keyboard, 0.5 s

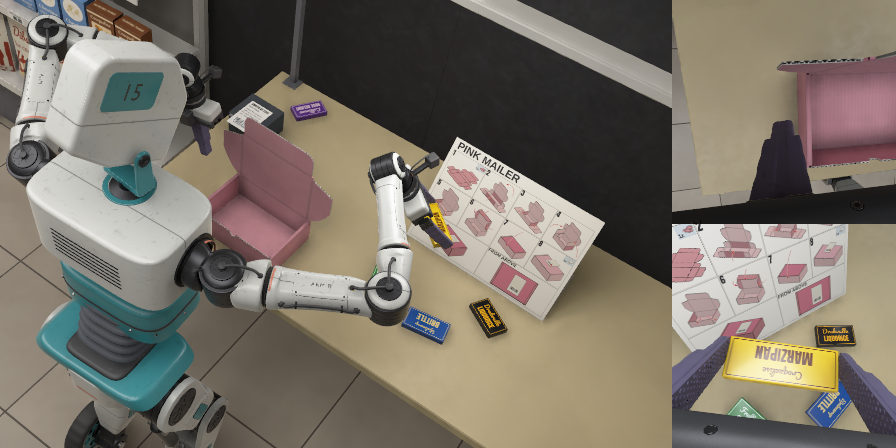R 396 1383 1150, 60 79 14, 23 0 -97, 119. L -169 1453 1392, 17 99 1, 85 -14 -50, 0. Base. Camera 1635, 9 77 63, 99 -11 0

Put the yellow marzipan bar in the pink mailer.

R> a74 r34 w20 q7 x10
